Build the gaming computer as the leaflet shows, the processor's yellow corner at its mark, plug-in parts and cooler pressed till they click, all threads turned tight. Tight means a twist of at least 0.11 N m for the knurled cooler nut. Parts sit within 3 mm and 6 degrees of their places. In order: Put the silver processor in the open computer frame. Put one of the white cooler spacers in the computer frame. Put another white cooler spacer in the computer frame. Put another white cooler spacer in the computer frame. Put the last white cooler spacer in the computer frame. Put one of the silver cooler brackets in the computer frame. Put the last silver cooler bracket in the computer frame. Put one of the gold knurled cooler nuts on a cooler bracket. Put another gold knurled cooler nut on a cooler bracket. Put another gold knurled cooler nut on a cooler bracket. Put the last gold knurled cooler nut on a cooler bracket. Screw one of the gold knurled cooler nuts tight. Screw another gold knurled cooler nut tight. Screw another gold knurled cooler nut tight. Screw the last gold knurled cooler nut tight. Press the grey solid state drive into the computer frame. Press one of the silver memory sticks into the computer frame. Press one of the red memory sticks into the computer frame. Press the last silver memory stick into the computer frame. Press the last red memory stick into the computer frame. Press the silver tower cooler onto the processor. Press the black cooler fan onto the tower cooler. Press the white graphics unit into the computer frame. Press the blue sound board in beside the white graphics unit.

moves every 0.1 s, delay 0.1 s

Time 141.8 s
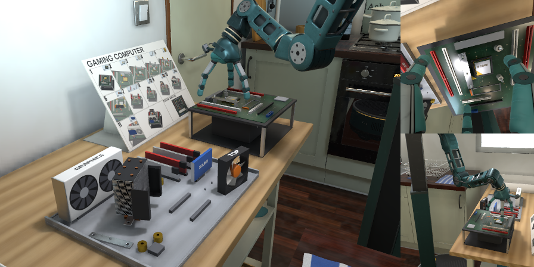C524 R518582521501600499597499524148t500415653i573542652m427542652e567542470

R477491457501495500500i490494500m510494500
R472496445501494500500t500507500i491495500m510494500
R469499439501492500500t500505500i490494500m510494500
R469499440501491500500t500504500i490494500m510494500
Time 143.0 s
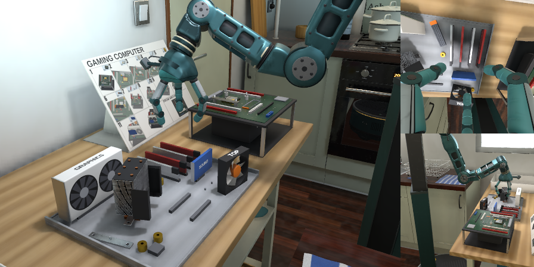C524 R483578454502600506580495560078t500447653i538522653m462522653e556544446

R468498440501489500500t500502499i495497499m505497499
R469498441500490500500t500506498i489494497m511493497
R469499440500491500500t500502500i499499500m501499500
R470500443500493500500t500508499i495497499m505497499
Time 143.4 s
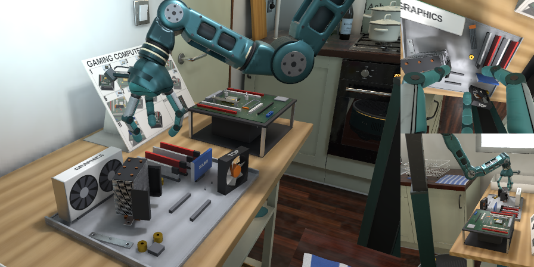C524 R470577429502600508570493571065t500455652i533519652m467519652e544539438

R476504454500495500500t500501500i506503501m494503501
R483509468500497500500
R492508484t500498501
R497503496499499501500
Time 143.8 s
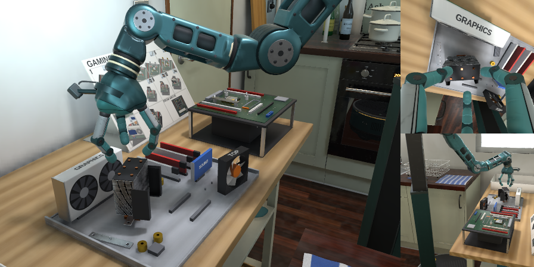C524 R460579409503600509564491576063t500459652i534520652m466520652e533532430

hold
hold
hold
R500500500
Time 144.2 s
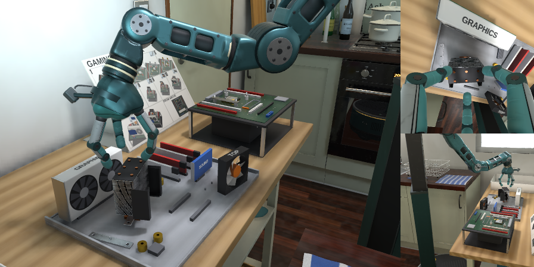C524 R459580408502600509563492577067t500458653i536521652m464521652e533532429

R500507500
R501520500500501500500
R501526500
R500523500
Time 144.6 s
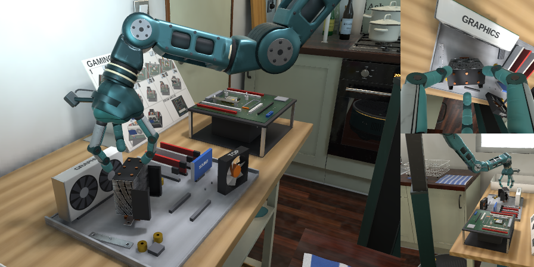C524 R459584408502600508564492577067t500458653i536521652m464521652e534532429

R500515500
hold
hold
hold
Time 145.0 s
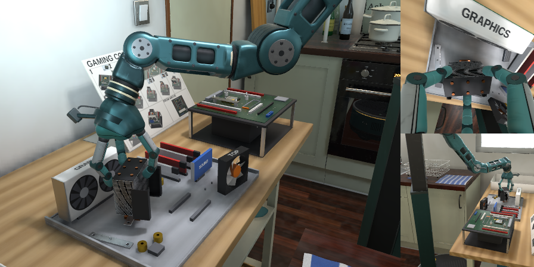C524 R459591408502600509564492577067t500458653i536521652m464521652e534533429

hold
Rt500503500i498499500m502499500
Rt500505500i496498500m504498500
Rt500505500
Rt500500499i496498500m504498500
Rt500499500i496498500m499500500
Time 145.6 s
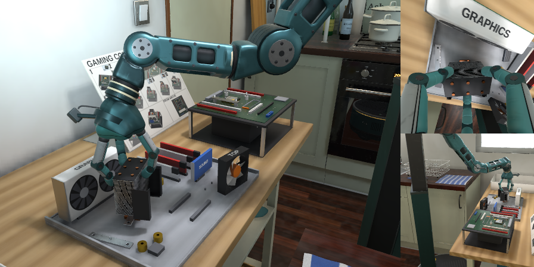C524 R459590408502600508564492577061t500461653i534520652m466520652e534533429

Ri496498500
Ri496498500
Rt500501500i499499500m501499500
Rt500514496i484491494m518490495
Rt500527490i469482484m533481485
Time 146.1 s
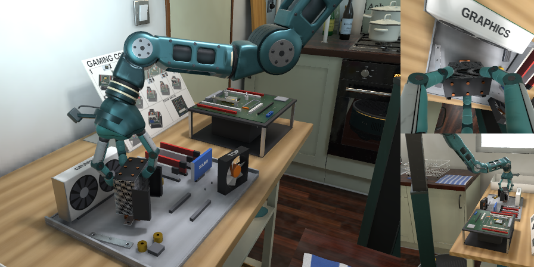C524 R459590408502600508564492577060t500461653i532518653m465520652e534533429

Rt500533485i461477475m542476476
Rt500527487i465480477m542476475
R499499500t500520490i469482480
R498500500t500515492i473484481
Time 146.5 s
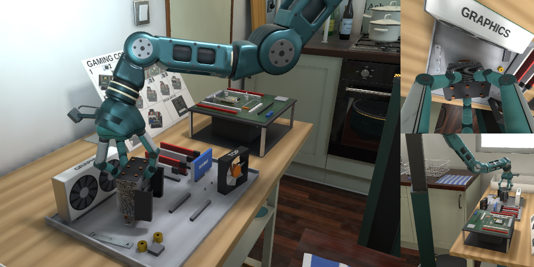C524 R459591408502600509564492577041t500479647i520511648m463522653e534533429

R497500500
R497499500
R496499501
R496499501
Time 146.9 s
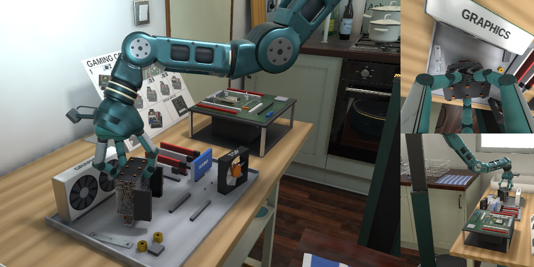C524 R458591408502600509564492577041t500479647i520511648m463522653e533532429

R497499500
R498499500
hold
hold
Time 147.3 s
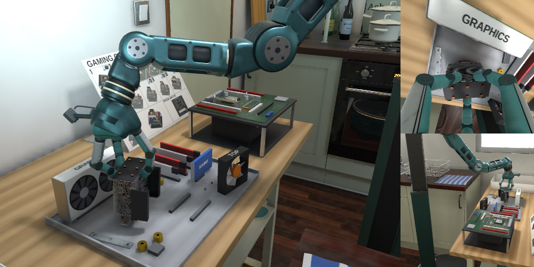C524 R457591409502600508564492577041t500479647i519511648m463522653e532531429

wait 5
R500490500500497500500
R500482500500492500500
R500482500500480500500
R501487500500469499500
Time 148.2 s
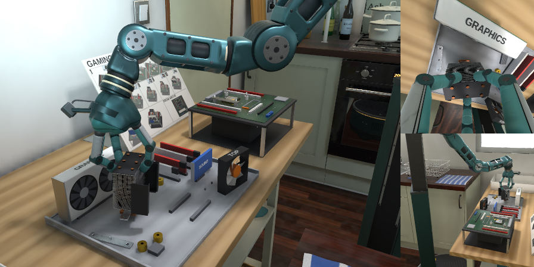C524 R457586409501600509557492582041t500479647i519511648m463522653e532531430

R501491499501463498500
R500493499501462498500
R500494498501462498500
R501493498501462498500
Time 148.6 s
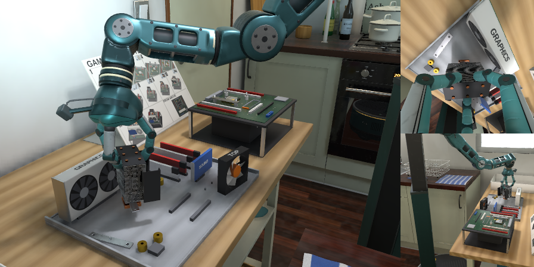C524 R457583408498599510508490599041t500479647i519511648m463522653e526526430

R502493497501462498500
R502493497502463498500
R501493497502469498500
R501494497502477498500
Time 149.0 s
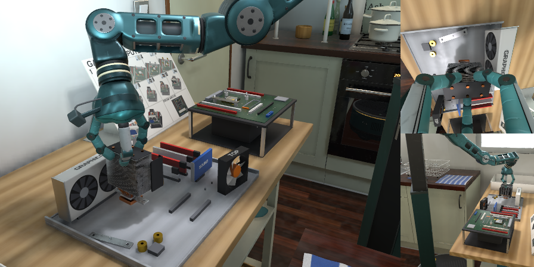C524 R458581407495599510455488589041t500479647i519511648m463522653e519518428

R501496498501487499500
hold
hold
hold
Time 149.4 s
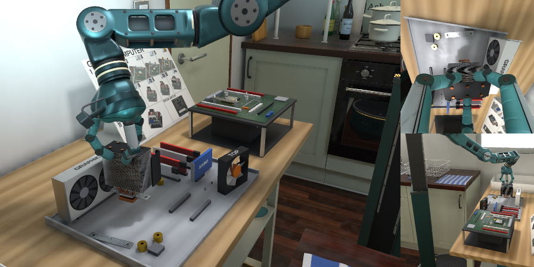C524 R458581406494599510441488580041t500479647i519511648m463522653e515513427

hold
R500501500
R500507500e499507500
R500514500e499516500
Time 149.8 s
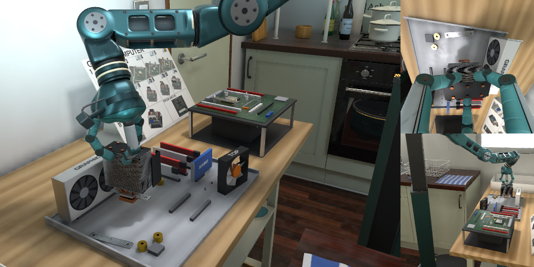C524 R458581406494599510442488580041t500479647i519511648m463522653e515513427

R501517500e500520500
R500513500e500516500
R500506500e499508500
hold
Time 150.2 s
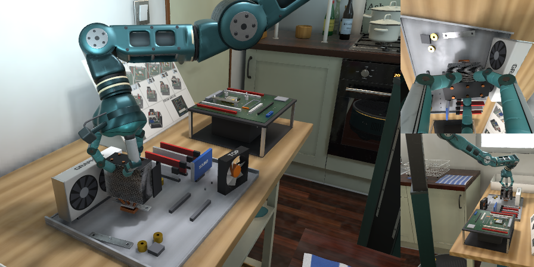C524 R458588407494599510442488580041t500479647i519511648m463522653e515520427

hold
hold
hold
R500505500
R500510500
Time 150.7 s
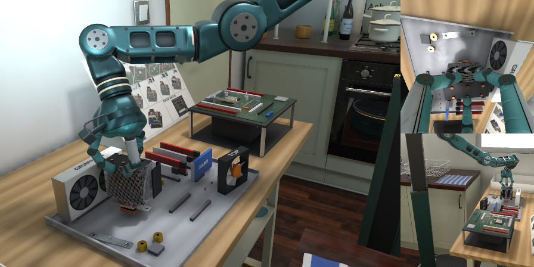C524 R458588407494599510442488580041t500479647i519511648m463522653e515520427

R501508500
hold
hold
R501500500t500514493i473485482m545474475
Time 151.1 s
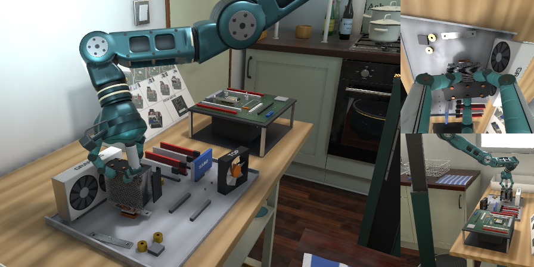C524 R458591406494599510442488580041t500479647i519511648m463522653e515520426

Rt500506498i483490490m536479484
Rt500488504i503502501m515491496
Rt500476506i519511504m499500500
Rt500474505i522513504m497501500
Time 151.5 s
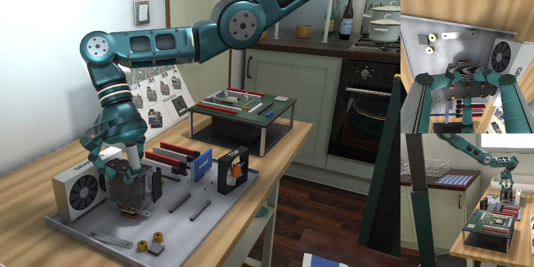C524 R458591406494599510442488580046t500474649i521512649m463522653e515520426

Rt500479502i522512503m496502500
Rt500493500i509505501m496502500
Rt500501500i501501500m499501500
hold
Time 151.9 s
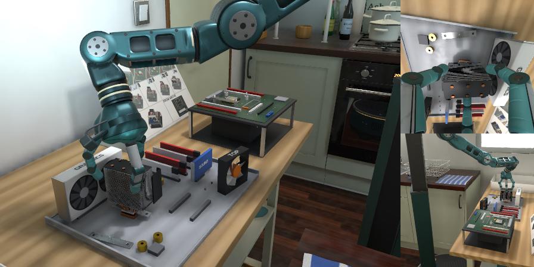C524 R458591406494599510442488580081t500450653i543525653m459523653e515520426

hold
Ri499499500
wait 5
R500499500
R500492500
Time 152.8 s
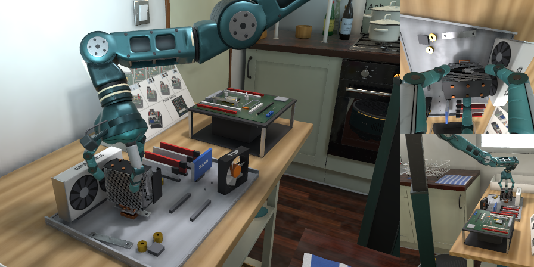C524 R458591406494599510442488580077t500453653i541523653m459523653e515520426

R500484500
R500480500
R500481500
R500488500
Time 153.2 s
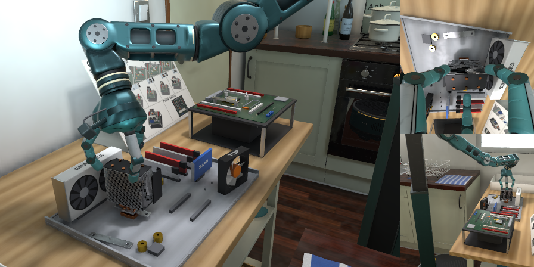C524 R458585406494599510442488580077t500453653i541523653m459523653e516521426

hold
hold
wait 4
R500501500
hold
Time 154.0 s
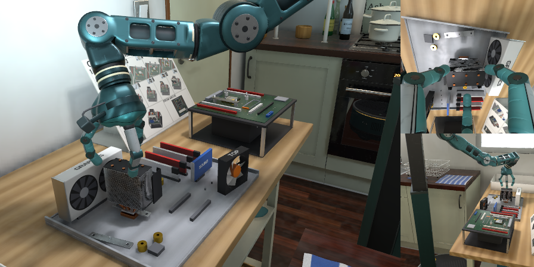C524 R458583406494599510442488580077t500453653i541523653m459523653e516521426

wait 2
Rt500498500i501501500m499501500
Rt500489502i509505502m491505502
Rt500478502i521512502m479512502
Rt500472501i528516500m472516500
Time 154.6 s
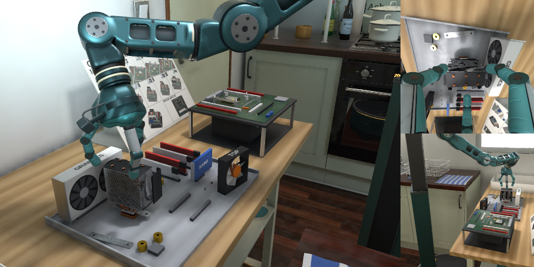C524 R458583406494599510442488580090t500446654i546526654m454526654e516521426

Rt500476499i523513498m477513498
Rt500484497
Rt500491497i505503498
hold
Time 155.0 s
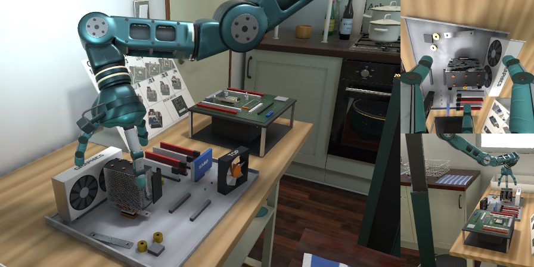C524 R458583406494599510442488580148t500418653i572541653m428541653e516521426

Rt500499500
hold
Rt500511501i495497500m504498500
Rt500513500i490494500m509495500
Rt500511500i490494500m509495500
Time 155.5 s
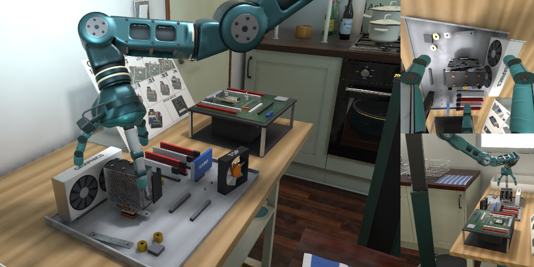C524 R458583406494599510442488580148t500418653i571541653m429541653e516521426

Rt500507499i490494499m509495499
Rt500505500i490494500m509495500
Rt500505500i490494500m509495500
Rt500506500i489494500m510494500
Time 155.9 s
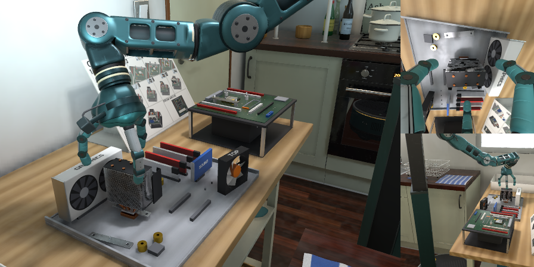C524 R458583406494599510442488580119t500431652i557533652m441534653e516521426

Rt500507500i490494500m509495500
Rt500508500i490494500m509495500
Rt500508500i489494499m510494500
Rt500508500i490494494m510494499
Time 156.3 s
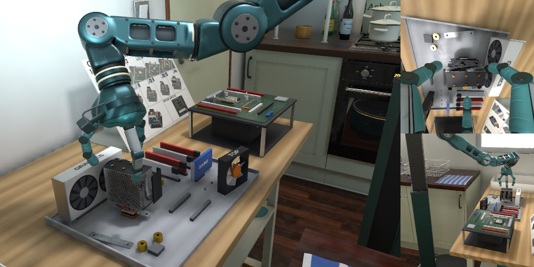C524 R458583406494599510442488580096t500439653i545526652m452528653e516521426

Rt500508500i490494490m510494495
Rt500508500i489494486m510494489
Rt500511497i490494489m511494485
Rt500512492i491495494m510494489
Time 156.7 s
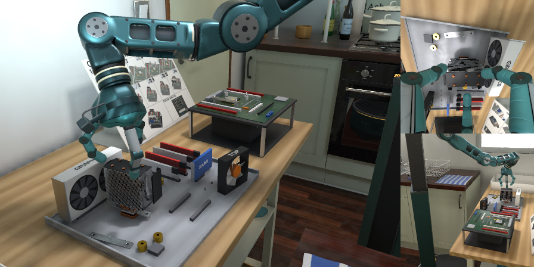C524 R458583406494599510442488580067t500450653i531518642m466520648e516521426

Rt500512489i491495498m509495494
Rt500512487i490494499m509495498
Rt500511491i494496500m510494499
Rt500508495i496498500m506497500
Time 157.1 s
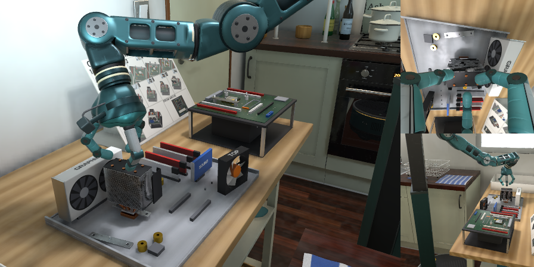C524 R458583406494599510442488580039t500466641i520511636m477513637e516521426

Rt500506499i497498500m504498500
Rt500505500m503498500
Rt500504500
Rt500506500
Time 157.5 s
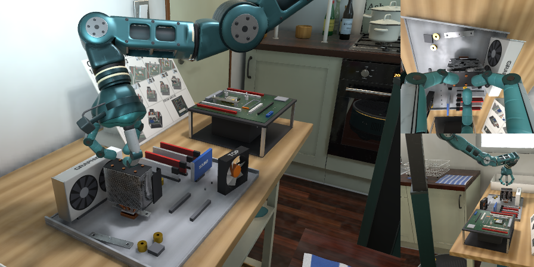C524 R458583406494599510442488580024t500475636i515509636m484509636e516521426

Rt500505500
Rt500505500
Rt500501499i497499499m503498499
Rt500504497i493496496m507496496
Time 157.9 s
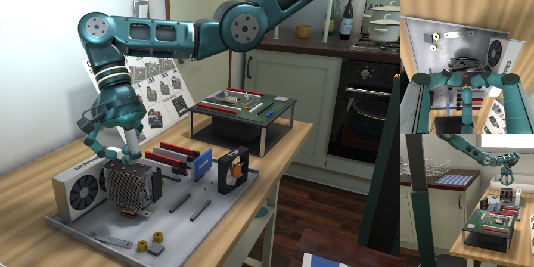C524 R458583406494599510442488580018t500481636i514508636m486508636e516521426

Rt500501499i499499499m501499499
Rt500501501i502501501m498501501
hold
hold
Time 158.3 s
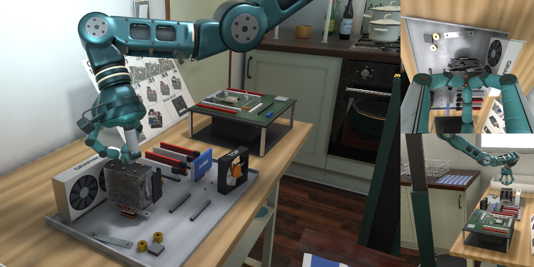C524 R458583406494599510442488580012t500484635i511507635m489507635e516521426

hold
R498497500500497501500
R494494500499491503500
R492493498498485504500
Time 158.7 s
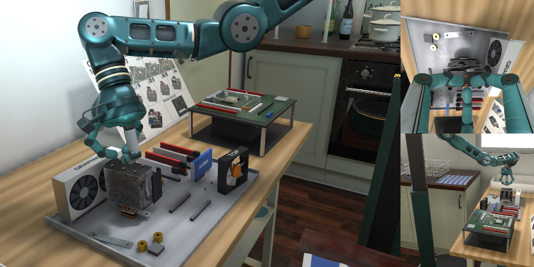C524 R457583406494599510441488580015t500483636i513508636m487508636e516521426

R491495496498483504500
R492498494499483503500
R493500494500483503500
R494500495501483504500
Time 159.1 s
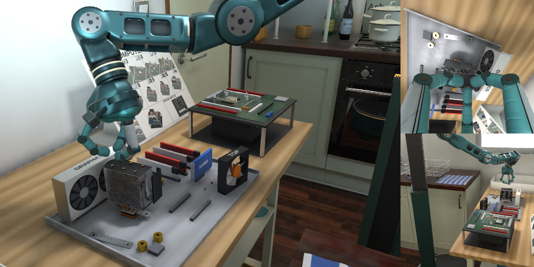C524 R454581405486599506425486565015t500483636i513508636m487508636e513517425

R495500496501483504500
R497501496501484503500
R497501496501484503500
R497500496502483503500
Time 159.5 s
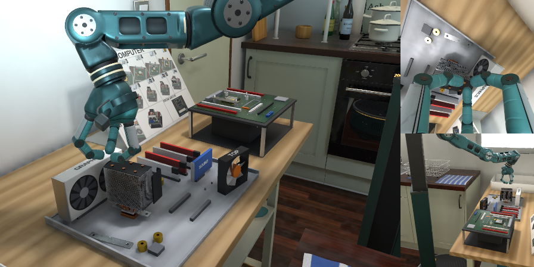C524 R451581403480598503412481544015t500483636i513508636m487508636e511513423

R497500496502483503500
R498500496502483502500
R498501496503483502500
R498500496503484503500
